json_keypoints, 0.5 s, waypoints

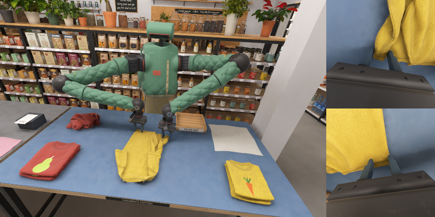R 507 -213 17, 0 0 -100, -40 -92 0, 41. L 612 -27 22, 0 0 -100, -53 -85 0, 41. Base. Camera 1421 -214 711, -86 16 -49, 16 99 5
{"right": {"points": [507.6, -213.0, 136.9, 519.5, -185.1, 16.9, 495.3, -240.8, 16.9]}, "left": {"points": [612.5, -27.0, 141.9, 596.4, -52.6, 21.9, 628.6, -1.0, 22.0]}, "base": [0.0, 0.0, 0.000]}

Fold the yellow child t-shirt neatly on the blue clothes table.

{"right": {"points": [507.5, -213.7, 131.0, 519.2, -185.9, 11.1, 495.3, -240.8, 10.9]}, "left": {"points": [611.7, -28.0, 132.3, 595.8, -53.3, 12.1, 628.0, -1.8, 12.4]}, "base": [0.1, 0.1, 0.000]}
